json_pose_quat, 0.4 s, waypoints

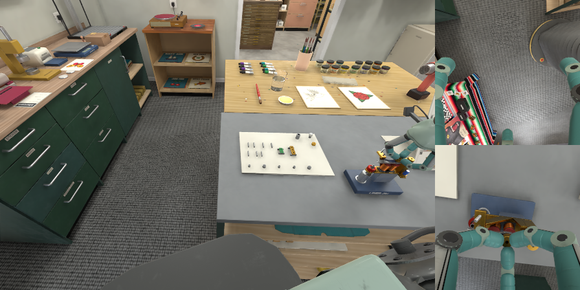R 277 -667 134, 11 -4 -99, -67 -74 -5, 10, tips 0 -14 133, 11 5 133, -11 6 132. L 336 443 398, 0 0 -100, 0 -100 0, 142, tips 0 82 147, 71 -41 147, -71 -41 147. Base. Head -18 45. Camera 100 -26 565, 67 -22 -71, -31 -95 0
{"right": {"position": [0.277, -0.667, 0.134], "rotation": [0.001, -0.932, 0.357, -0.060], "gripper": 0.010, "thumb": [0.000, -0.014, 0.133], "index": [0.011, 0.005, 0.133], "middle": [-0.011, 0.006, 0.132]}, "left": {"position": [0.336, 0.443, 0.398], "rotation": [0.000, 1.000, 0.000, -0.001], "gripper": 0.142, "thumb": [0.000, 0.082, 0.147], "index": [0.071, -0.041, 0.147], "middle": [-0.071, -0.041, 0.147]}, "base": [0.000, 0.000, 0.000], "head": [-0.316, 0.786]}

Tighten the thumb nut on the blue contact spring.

{"right": {"position": [0.277, -0.666, 0.133], "rotation": [0.003, -0.933, 0.354, -0.061], "gripper": 0.016, "thumb": [0.000, -0.017, 0.133], "index": [0.014, 0.007, 0.133], "middle": [-0.014, 0.008, 0.132]}, "left": {"rotation": [0.000, 1.000, 0.001, 0.000]}, "head": [-0.314, 0.786]}
